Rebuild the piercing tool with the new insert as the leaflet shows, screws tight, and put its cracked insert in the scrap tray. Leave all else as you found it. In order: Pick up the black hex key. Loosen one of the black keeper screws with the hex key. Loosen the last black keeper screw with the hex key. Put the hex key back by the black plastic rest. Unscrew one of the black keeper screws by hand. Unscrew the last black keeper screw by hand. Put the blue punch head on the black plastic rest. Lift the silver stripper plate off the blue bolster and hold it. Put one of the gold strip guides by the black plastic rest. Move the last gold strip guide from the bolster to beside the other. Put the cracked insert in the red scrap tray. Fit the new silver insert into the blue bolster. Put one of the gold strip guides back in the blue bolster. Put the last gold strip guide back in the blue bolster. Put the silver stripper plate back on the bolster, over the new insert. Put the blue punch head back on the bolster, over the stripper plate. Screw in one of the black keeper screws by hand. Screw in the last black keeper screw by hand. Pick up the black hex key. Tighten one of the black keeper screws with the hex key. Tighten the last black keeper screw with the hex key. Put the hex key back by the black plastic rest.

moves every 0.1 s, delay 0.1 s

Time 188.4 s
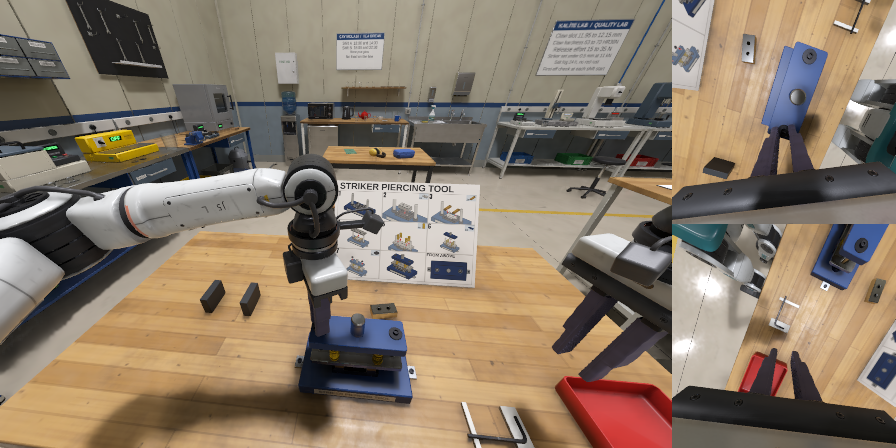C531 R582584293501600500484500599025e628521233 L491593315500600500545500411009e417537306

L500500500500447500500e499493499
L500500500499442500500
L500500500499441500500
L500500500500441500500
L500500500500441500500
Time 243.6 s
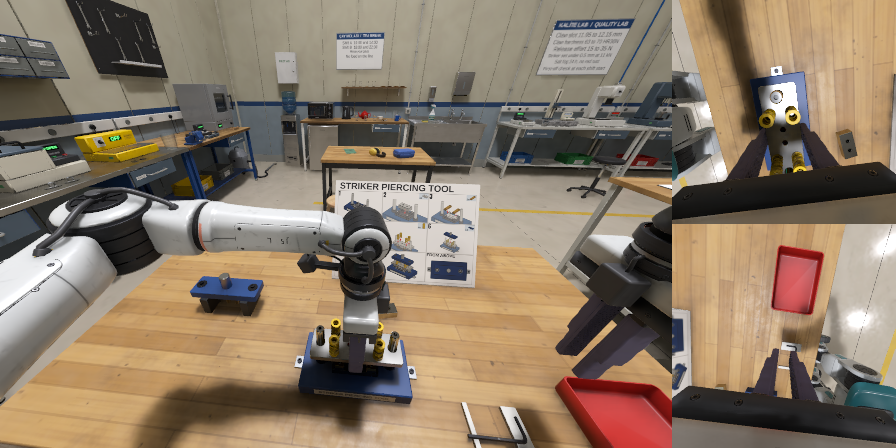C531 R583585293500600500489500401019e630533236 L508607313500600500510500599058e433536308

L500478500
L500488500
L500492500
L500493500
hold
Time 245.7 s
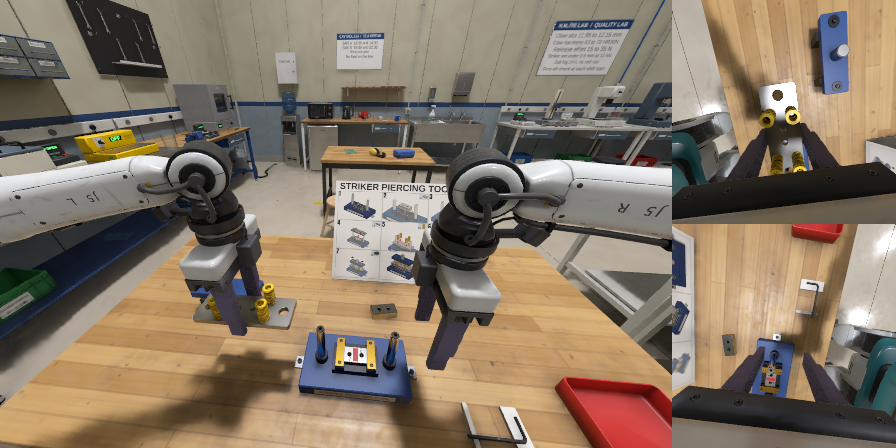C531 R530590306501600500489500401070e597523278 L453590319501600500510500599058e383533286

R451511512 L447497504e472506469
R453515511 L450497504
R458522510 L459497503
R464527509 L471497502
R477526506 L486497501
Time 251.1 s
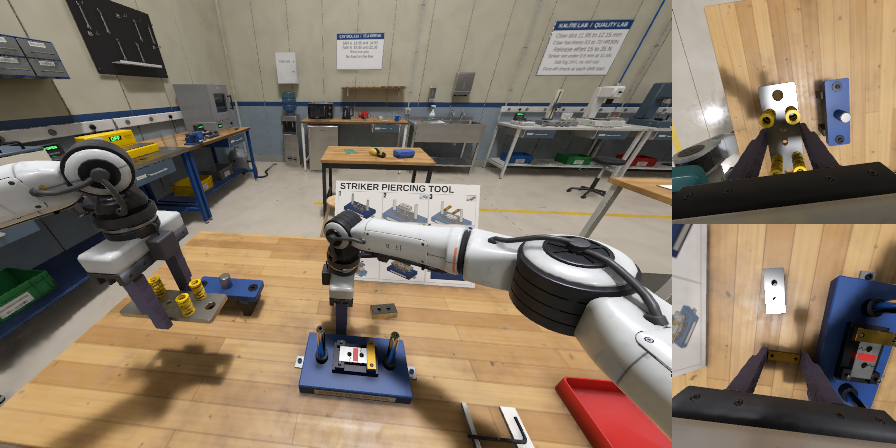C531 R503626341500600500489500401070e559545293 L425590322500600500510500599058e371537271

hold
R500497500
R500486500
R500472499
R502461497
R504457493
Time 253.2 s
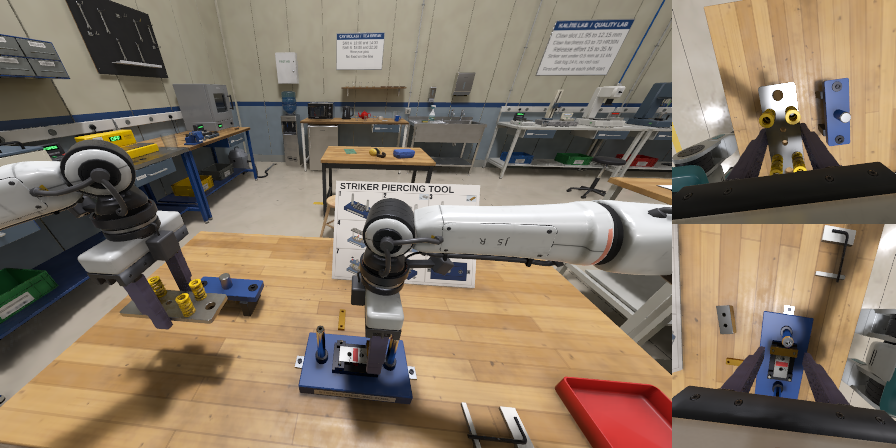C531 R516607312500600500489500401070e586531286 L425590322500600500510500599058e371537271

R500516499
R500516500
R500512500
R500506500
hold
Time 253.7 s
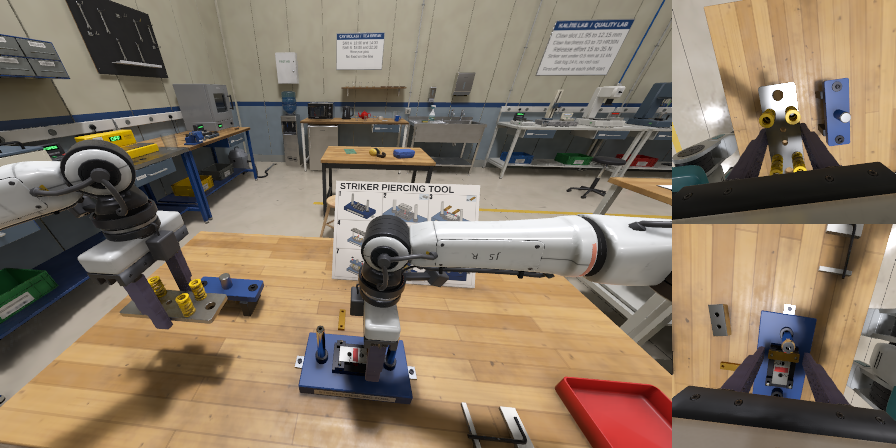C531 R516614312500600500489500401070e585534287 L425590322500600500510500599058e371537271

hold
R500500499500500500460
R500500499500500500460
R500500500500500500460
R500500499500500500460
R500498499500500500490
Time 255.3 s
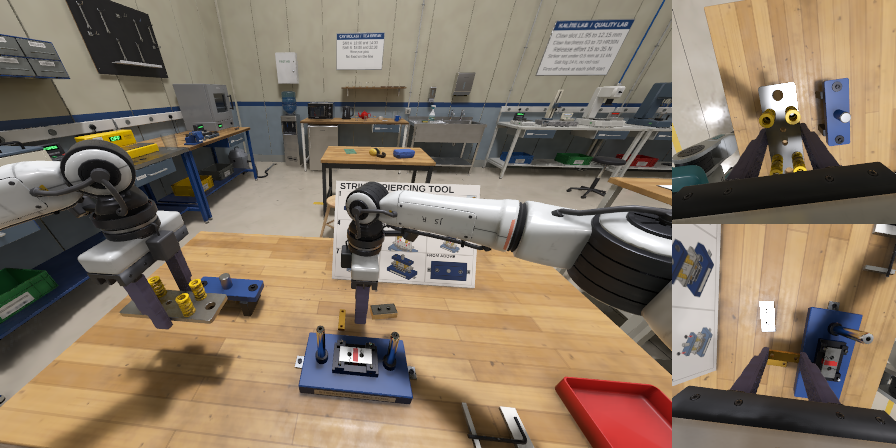C531 R513617340500600499489499401055e570539292 L425590322500600500510500599058e371537271

R500538504
R500526501
R500513500
hold
hold
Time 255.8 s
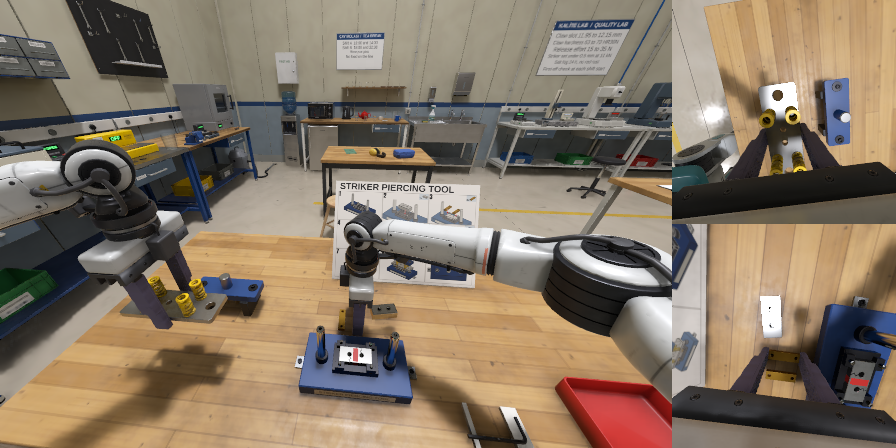C531 R512626341500600500489500401055e568545292 L425590322500600500510500599058e371537271

R501500499500500500515
hold
hold
hold
R500498500
R500484500
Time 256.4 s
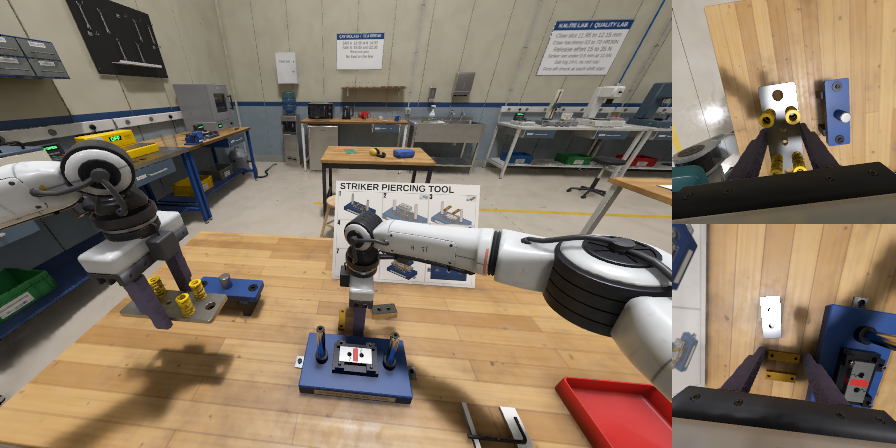C531 R513626340500600500489500401070e569545292 L425590322500600500510500599058e371537271

R500468499
R499457493
R498456485e509473496
R496467470e513476495
R494481455e517483494
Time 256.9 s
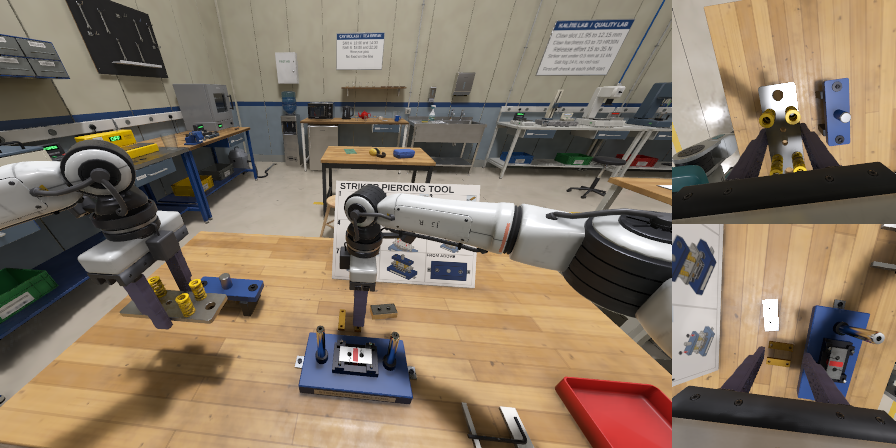C531 R512608336500600501489501401070e573533290 L425590322500600500510500599058e371537271

R493490448e517488494
R494497451
R496507466
R497515483
R499513494
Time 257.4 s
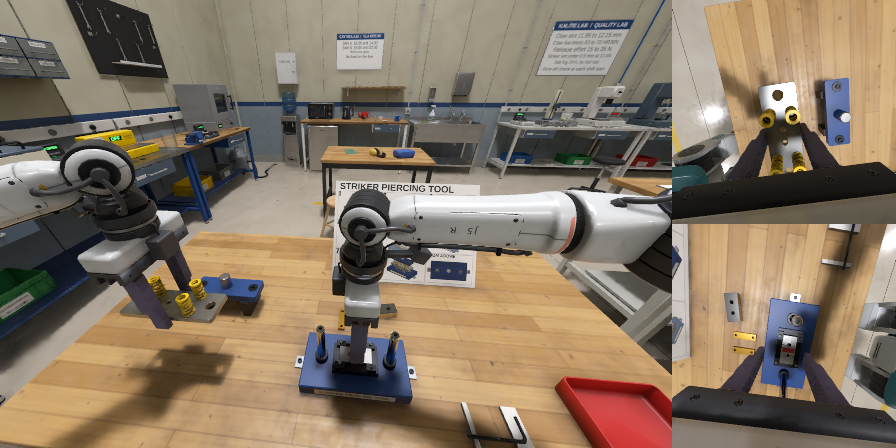C531 R508606314501600501489501401070e579531289 L425590322500600500510500599058e371537272

R500507498
hold
R500501500
R500501500
hold
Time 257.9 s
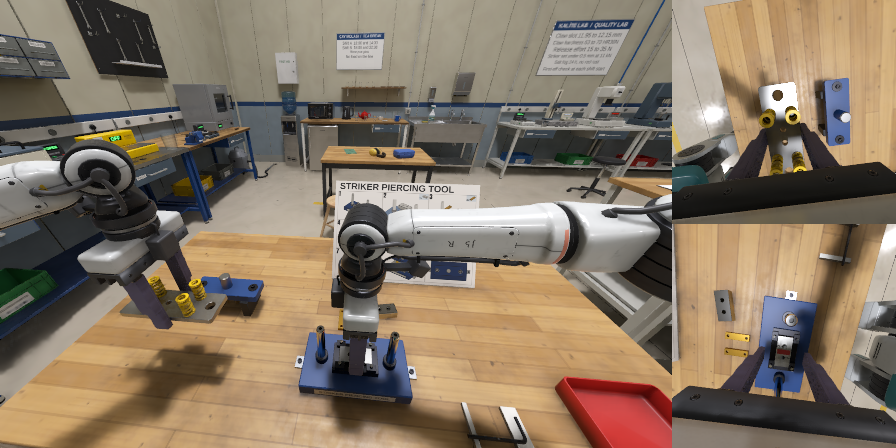C531 R508609313500600500489500401070e578532289 L425590322500600500510500599058e371537271

hold
hold
R500508500500500501474
R500515500
R501515500
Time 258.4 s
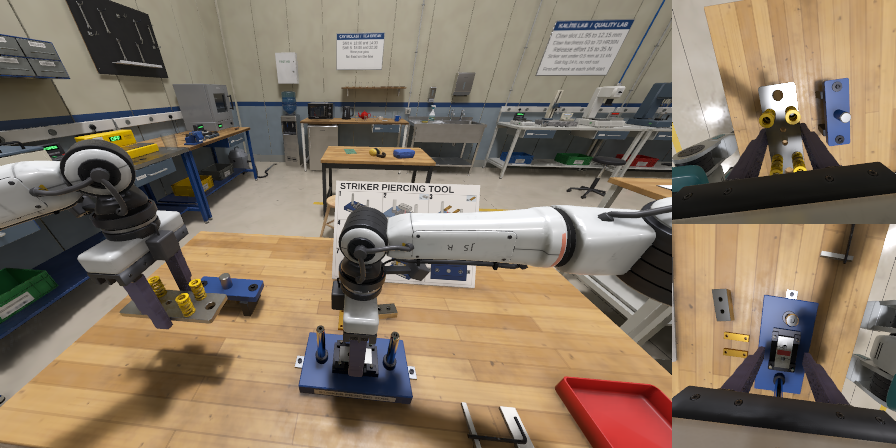C531 R508613313500600500489500401056e579534289 L425590322500600500510500599058e371537271

R500511500
hold
R500502499
hold
hold
hold
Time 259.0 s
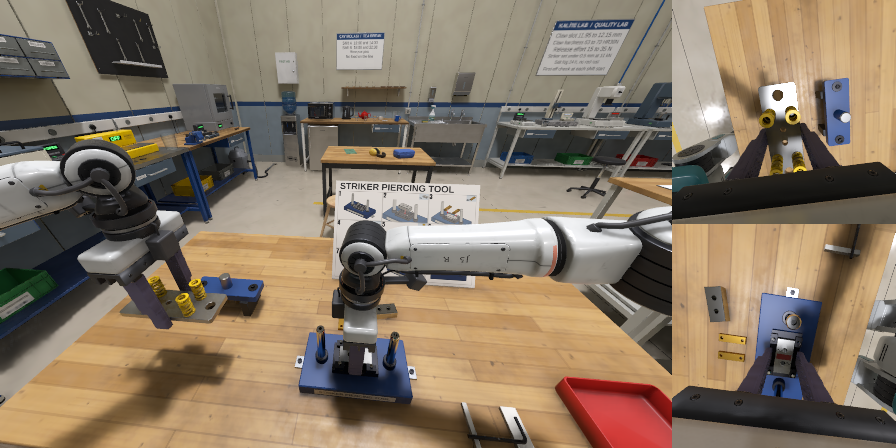C531 R508616313500600500489500401044e579535289 L425590322500600500510500599058e371537271

hold
R500499500500500500460
R500499500500500500460
R500500500501500500460
hold
R501500499500500500500
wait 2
R500500500500500500462
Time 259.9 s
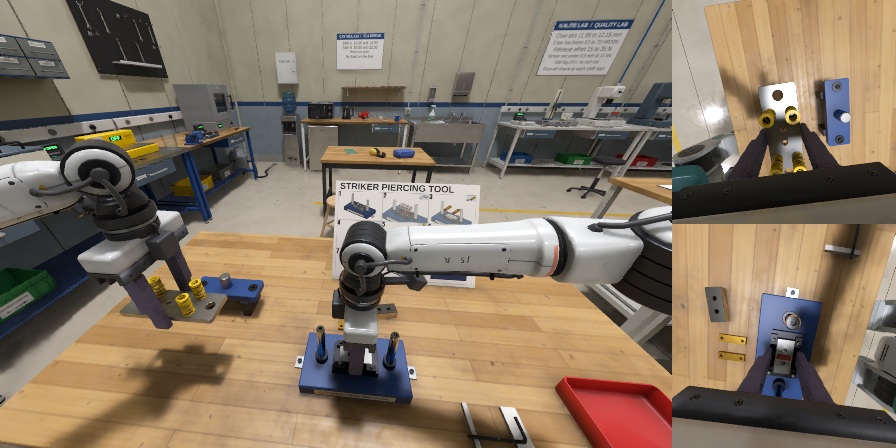C531 R508616313500600500489500401029e579535289 L425590322500600500510500599058e371537271

hold
hold
R500497500
R500492500
R500484500
R500475499
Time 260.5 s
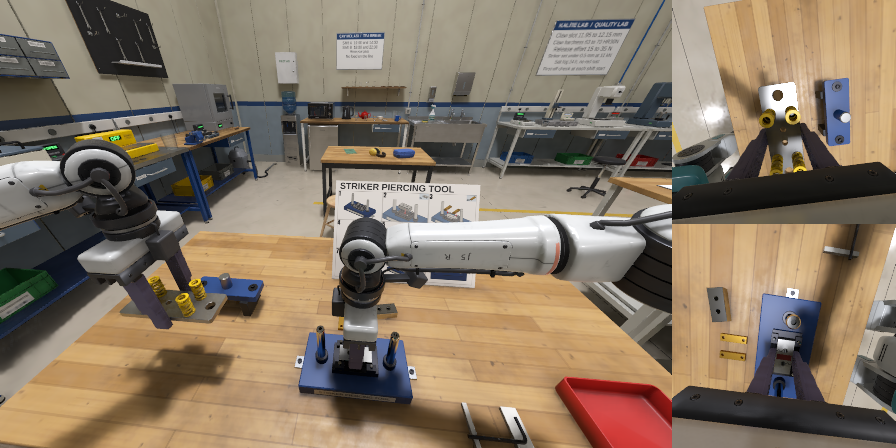C531 R508611313500600500489500401029e579534289 L425590322500600500510500599058e371537271

R500464499
R501453500
R508451498
R520459495
R534474492
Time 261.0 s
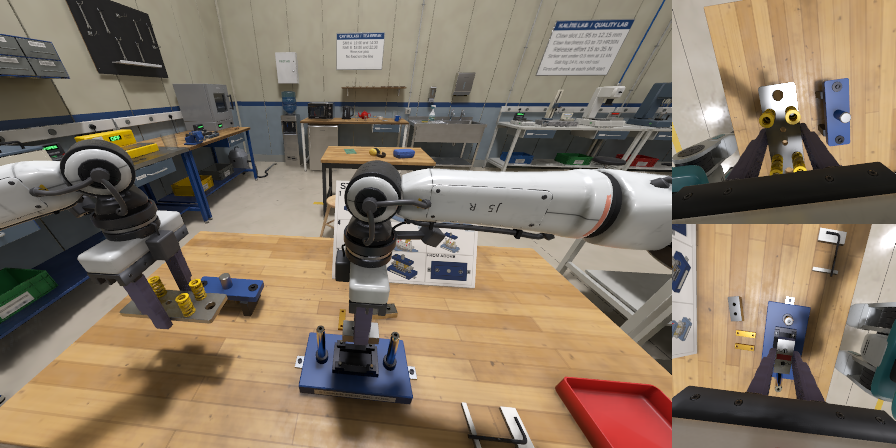C531 R512591312500600501489501401029e583524285 L425590322500600500510500599058e371537271

R546489489e541495480
R552498488e546500475
R554502487e546505472
R553504487e543508470
R553508487e540511468
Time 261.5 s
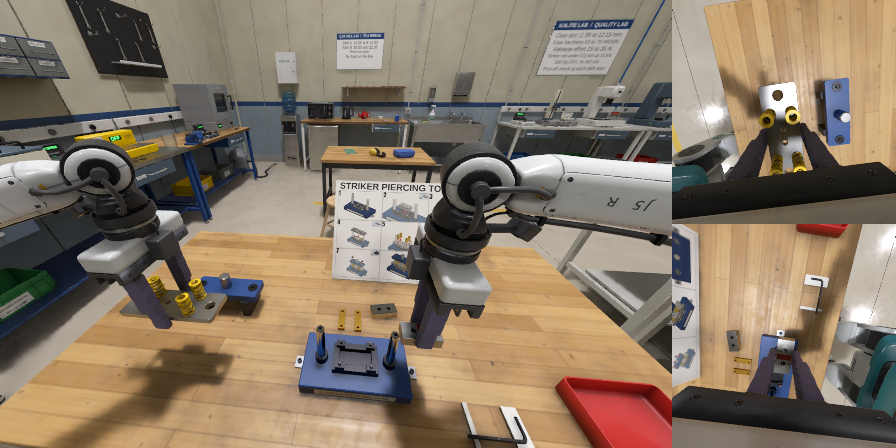C531 R542589305499600501489501401029e607524271 L425590322500600500510500599058e371537271

R552510488e537513466
R552511488e534513463
R552512488e531512460
R552512487
R552511487
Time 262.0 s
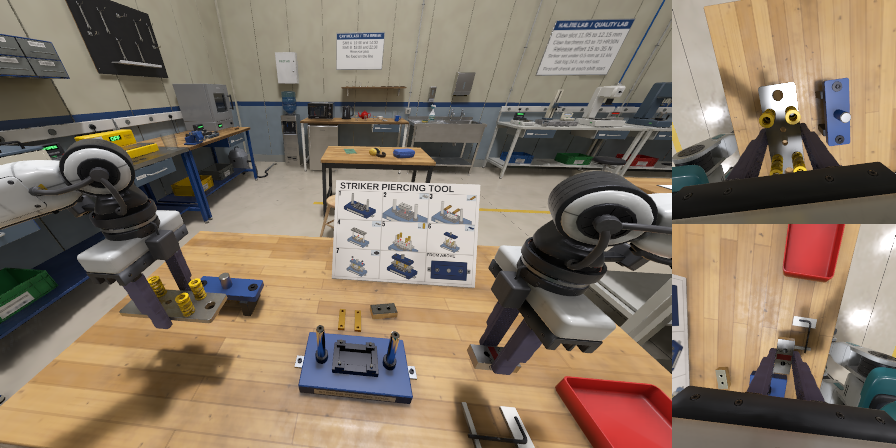C531 R570596298499600501489501401029e625532249 L425590322500600500510500599058e371537271

R552511488
R552511488
R552511488
R552511488
R552511488
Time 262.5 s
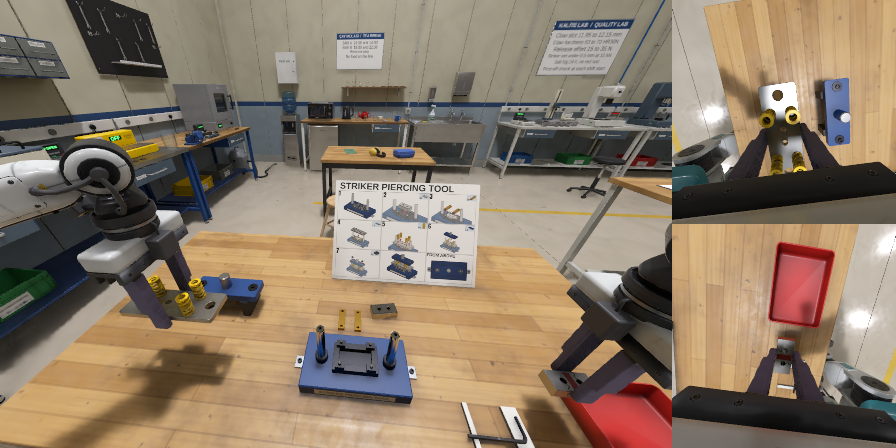C531 R596602292499600500489500401029e633540226 L425590322500600500510500599058e371537271

R551511488
R551511488499501500500
R543512489
R530515493
R515512497
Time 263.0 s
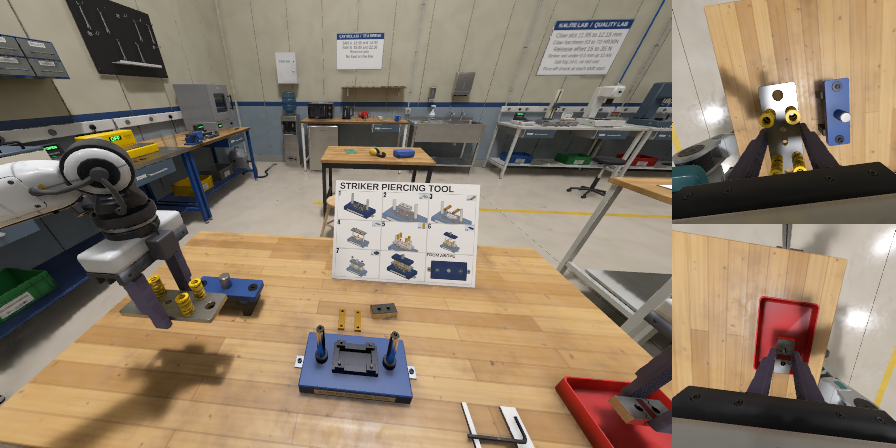C531 R620610285499600499488499401029e634544212 L425590322500600500510500599058e371537271

R505505498
R501500500
hold
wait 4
R499499500
hold
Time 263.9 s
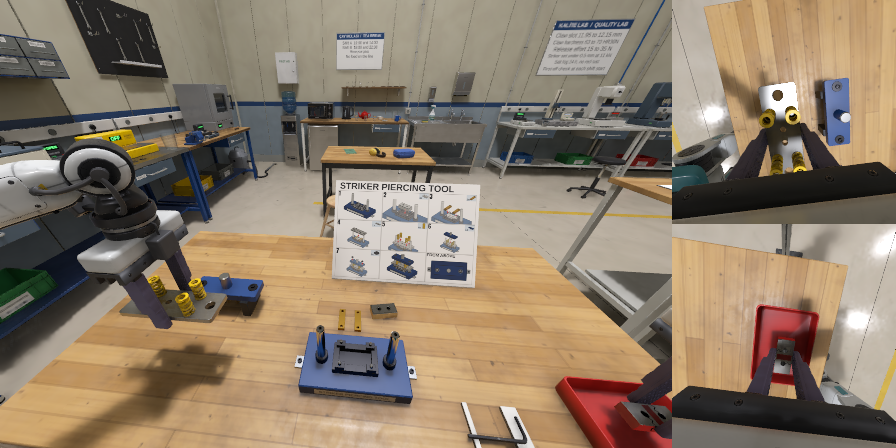C531 R621611285499600499488499401029e634544211 L425590322500600500510500599058e371537271

hold
R500499499
R501501499
R503513500501499499500
R504525500
R503525500
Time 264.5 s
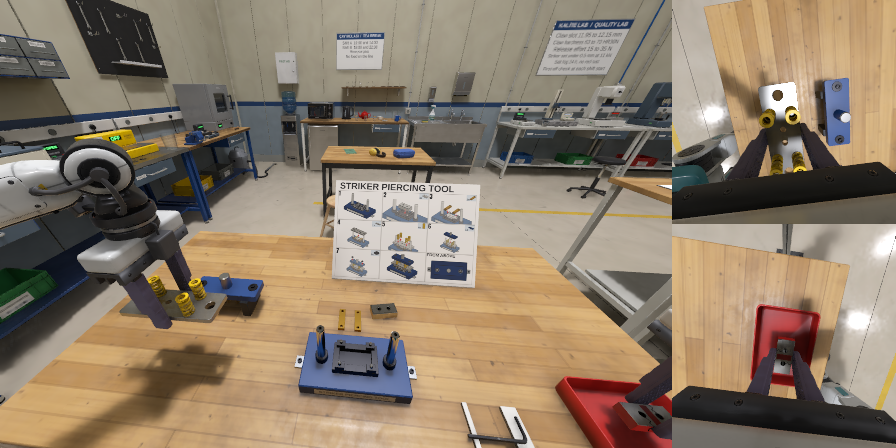C531 R621615285500600500489500401029e634544211 L425590322500600500510500599058e371537271

R501518500
R500509500
hold
R501500499
hold
R501501499500499500514
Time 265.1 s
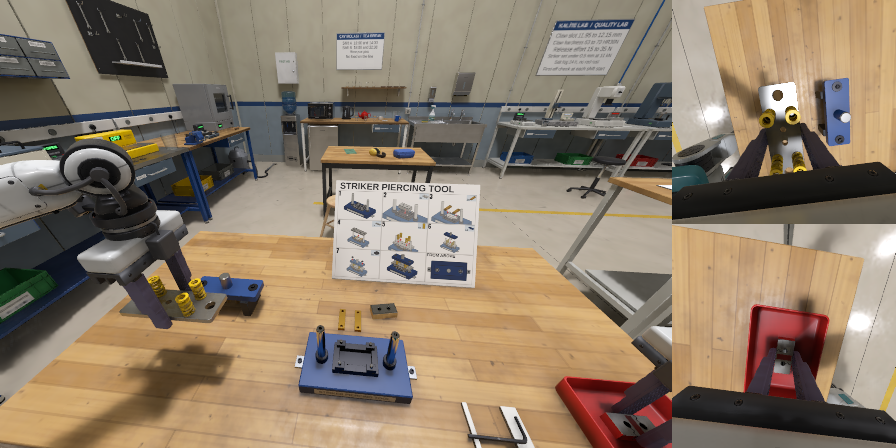C531 R622622286500600500489500401029e634544212 L425590322500600500510500599058e371537271

hold
R500501499500500500500
hold
hold
hold
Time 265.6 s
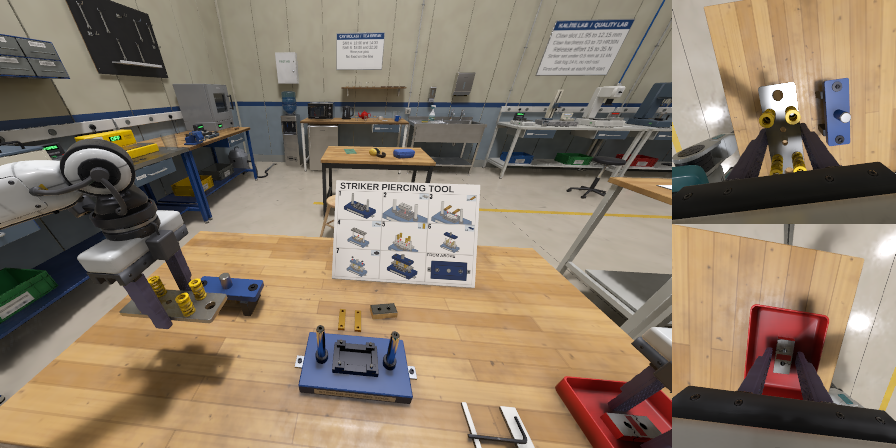C531 R622622285500600500490500401043e634544212 L425590322500600500510500599058e371537271

R501497500
R501485500
R499470501
R493461504
R486462508500499500500
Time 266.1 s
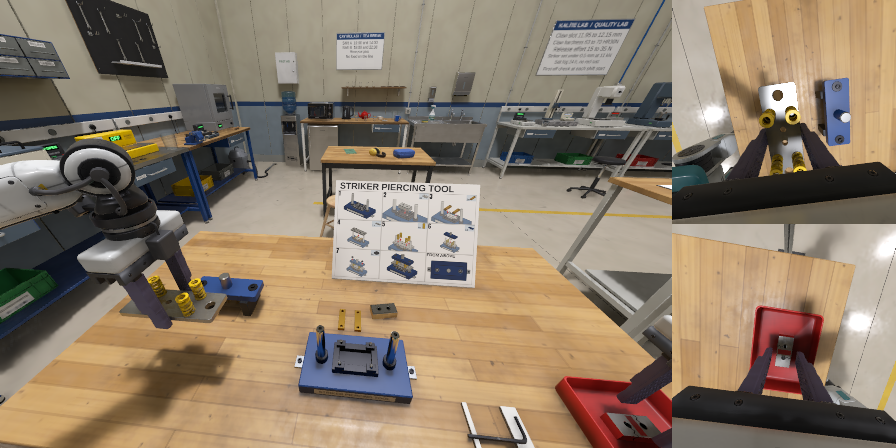C531 R621611286500600501490501401043e634544212 L425590322500600500510500599058e371537272

R473478516500498500500
R462495524500497500500e498490535 Le501499500
R456504527499497500500
R456504528500497500500
R456505526
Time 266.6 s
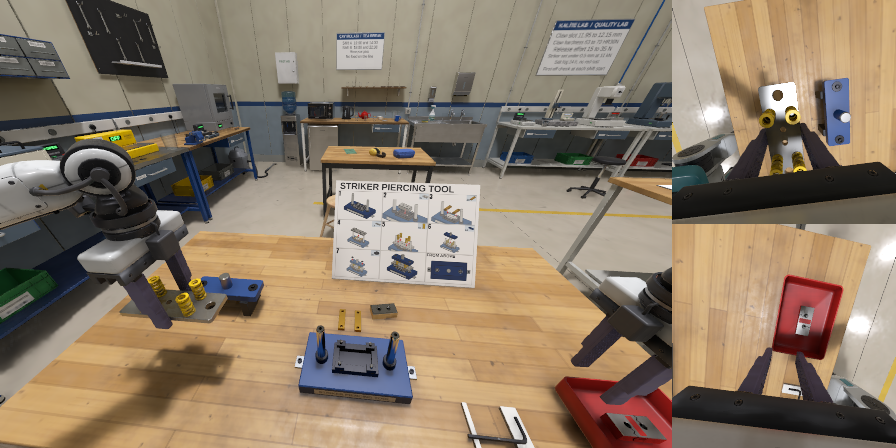C531 R601607299500600500495500400043e632539230 L425590322500600500510500599058e371537271

R456504527501498501500
R456504527501497500500
R456504527500496500500e480494544
R456504527500497501500e478494541
R456503528501497501500e474497541
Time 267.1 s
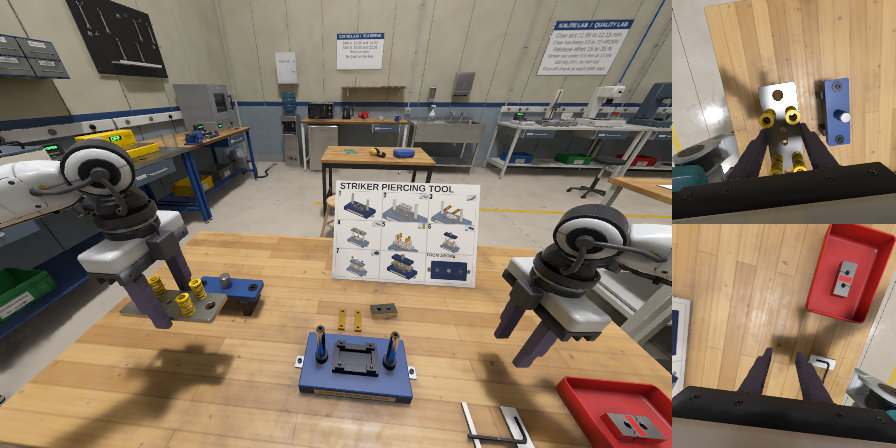C531 R577609314500600500500500400043e623537255 L425590322500600500510500599058e371537271

R457504527501497500500e472500539
R456504527501497500500e469500537
R456504527501497500500e466501535
R456504527501497500500e464502532
R456503527501497501500e461501530
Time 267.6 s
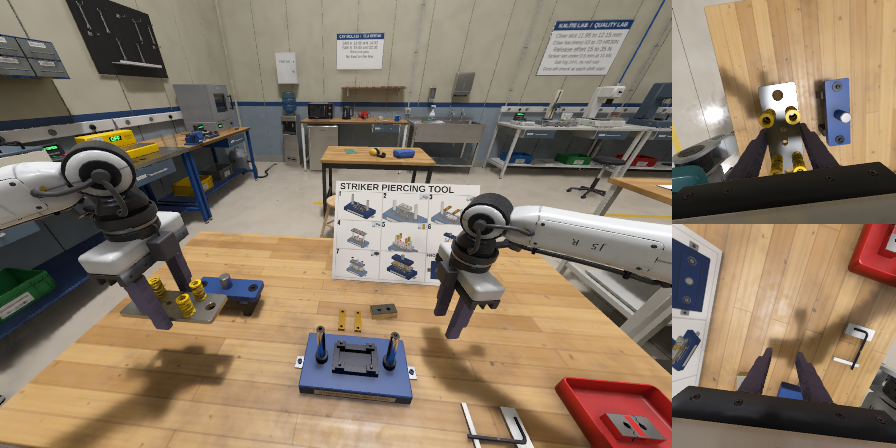C531 R551612331501600500506500400043e605537276 L425590322500600500510500599058e371537271

R457503527501497501500
R457504527501497500500
R459504526
R470506519501498500500
R483508511
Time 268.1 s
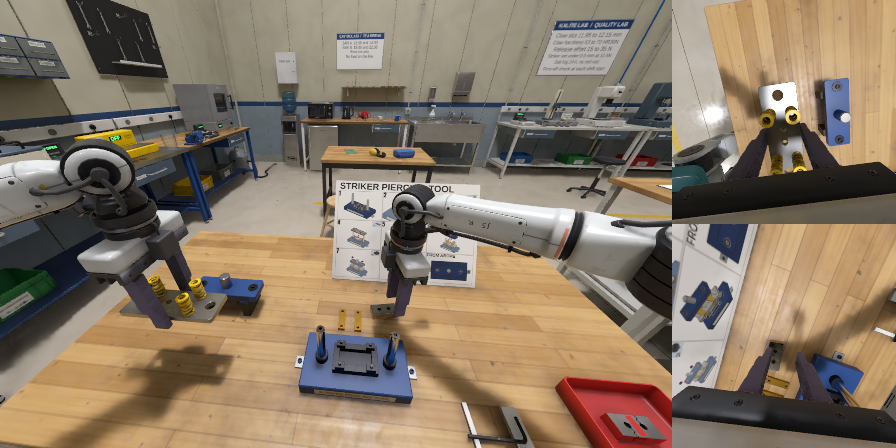C531 R532614344501600499510499401043e582539288 L425590322500600500510500599058e371537271

R494507505
R499504502
R500502500
hold
hold
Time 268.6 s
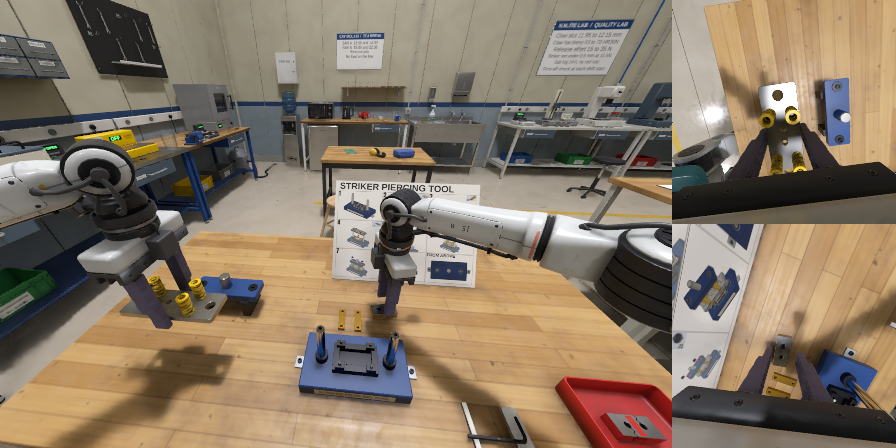C531 R530616345500600500510500401043e580541289 L425590322500600500510500599058e371537271

R501500500
hold
R500500500
R500501500
R499506501500503501500
R499511503500505501500
R500515502500504500500
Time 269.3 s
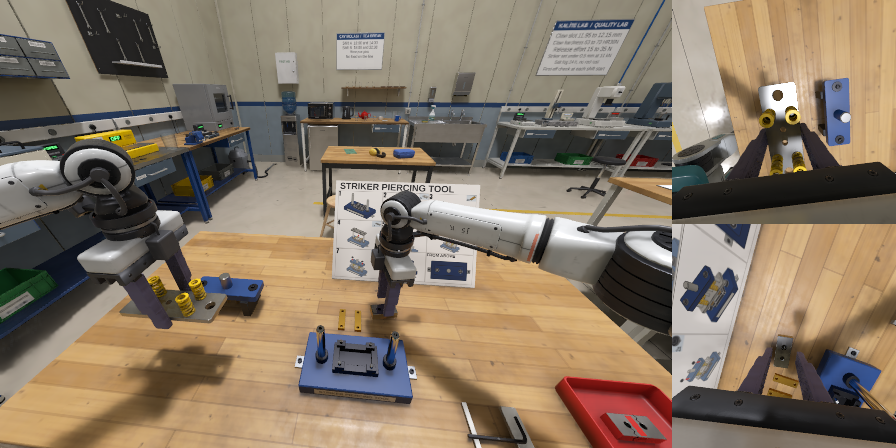C531 R530619346500600500507500400043e579542290 L425590322500600500510500599058e371537271

R500515500
R501509500
hold
hold
hold
hold
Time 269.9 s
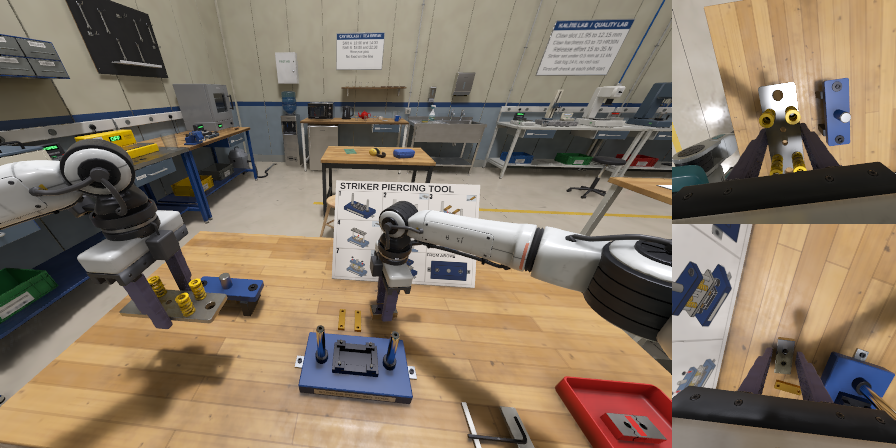C531 R530623346500600500505500400043e579544290 L425590322500600500510500599058e371537271

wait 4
R501500500500500500460
R501500500500500500460
R500500500500500500460
R500500499500500500460
R500500499500500500490
R500500499500500500490
R500496500500500500490
R500489500
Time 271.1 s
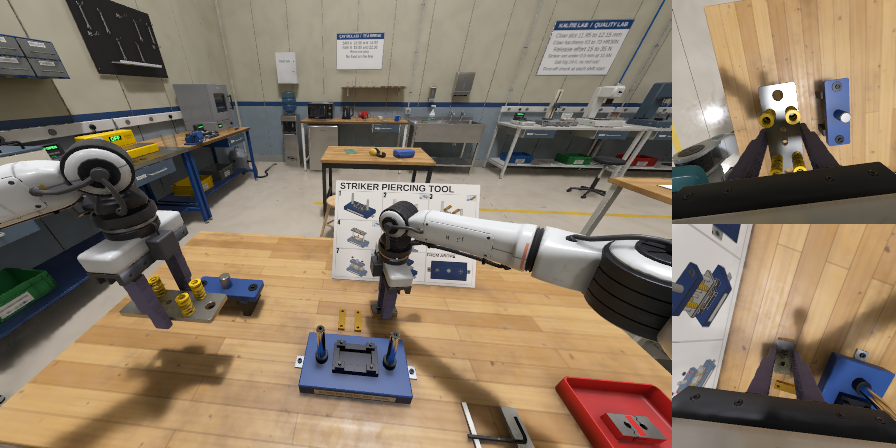C531 R530623346500600500505500400029e579544290 L425590322500600500510500599058e371537271

R497479495500501500500
R491471485500502500500
R484469474500503500500
R478472465500505501500
R476477460500506500500
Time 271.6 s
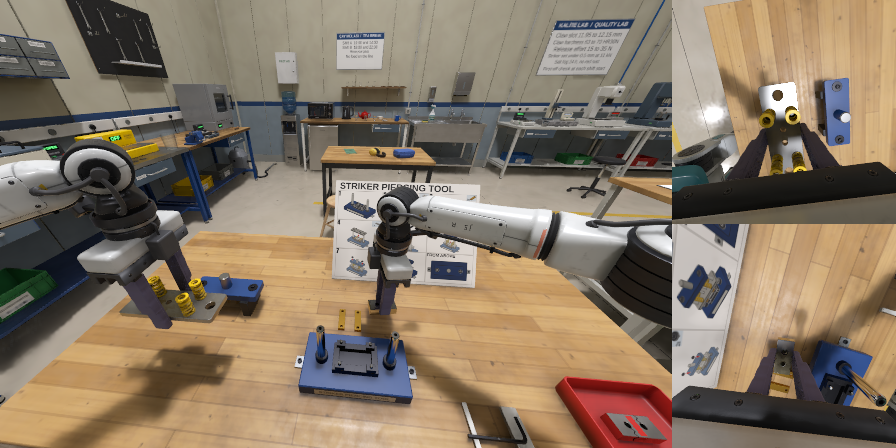C531 R525611338500600501502501400029e582537288 L425590322500600500510500599058e371537271

R475481458499506500500
R473486458499505501500
R473492458499505501500e495489500
R479501466500505500500
R488510480
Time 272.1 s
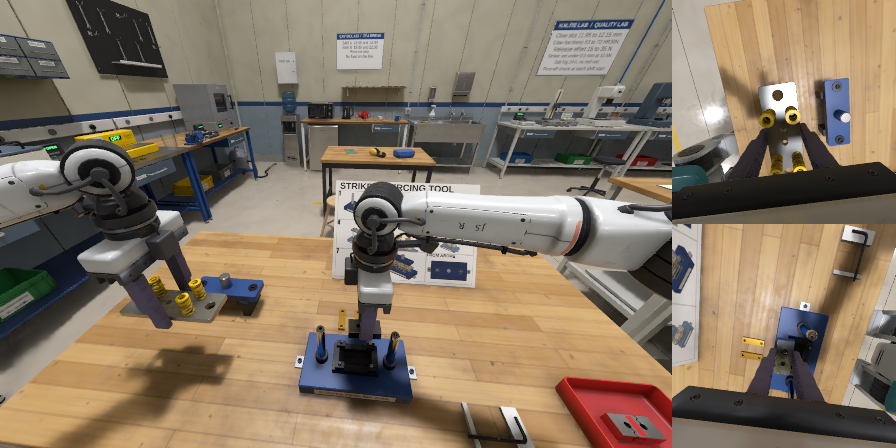C531 R510604316500600501491501400029e580531288 L425590322500600500510500599058e371537271

R495513492
R499509498
R500503499
R500500499
hold
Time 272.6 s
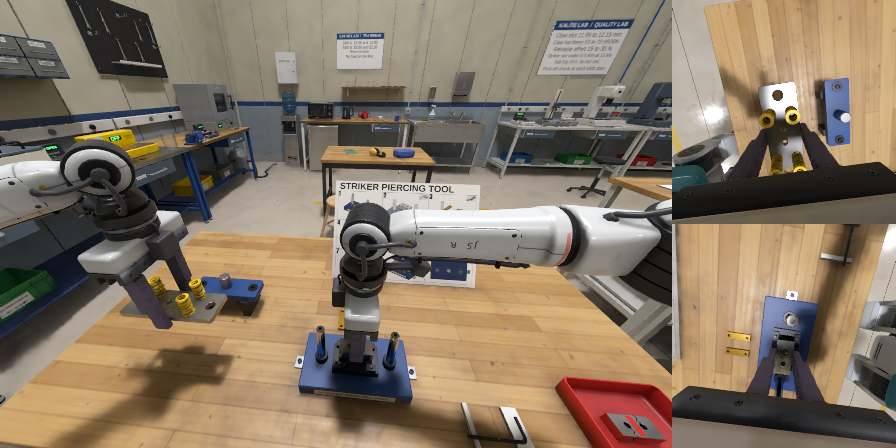C531 R508609313500600501489501401029e579533289 L425590322500600500510500599058e371537271

R501500500
hold
hold
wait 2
R501500499500501500500
R501501499
